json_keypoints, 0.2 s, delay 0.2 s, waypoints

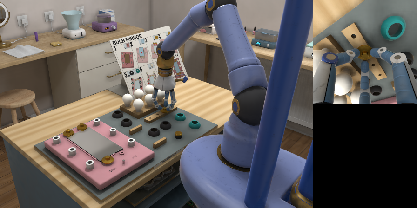R 509 -161 48, -1 0 -100, -50 86 0, 25, tips 0 -20 146, 18 11 146, -17 10 146. Base. Camera -315 753 696, 61 -64 -46, -72 -69 1
{"arm": {"points": [510.0, -160.8, 168.3, 520.1, -180.2, 48.2, 497.6, -141.6, 48.4], "thumb": [0.0, -20.2, 146.1], "index": [18.3, 10.7, 146.4], "middle": [-17.0, 9.6, 146.3]}, "base": [0.0, 0.0, 0.000]}

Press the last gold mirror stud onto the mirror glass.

{"arm": {"points": [509.8, -160.5, 163.6, 517.2, -175.0, 43.6, 500.8, -146.3, 43.6], "thumb": [0.0, -14.1, 146.1], "index": [12.3, 7.1, 146.4], "middle": [-11.4, 6.8, 146.3]}, "base": [0.0, -0.1, -0.001]}
